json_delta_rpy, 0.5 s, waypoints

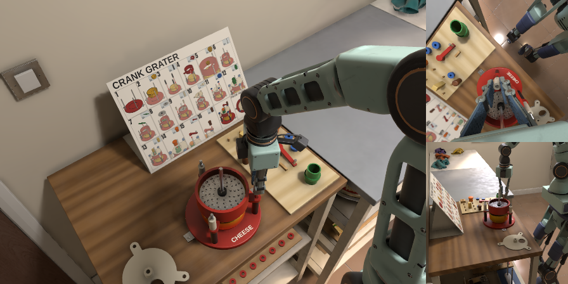R 388 -72 153, 0 -1 -100, -87 50 0, 17. Base. Camera 48 268 889, 54 -35 -77, -59 -81 -5

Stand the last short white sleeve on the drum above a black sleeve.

{"arm": {"position": {"x": 0.3, "y": -0.5, "z": -23.3}, "rotation": {"roll": -0.1, "pitch": -0.3, "yaw": 0.0}, "grip": 0.09}, "base": {"forward": -0.1, "left": -0.1, "turn_left": 0.0}}
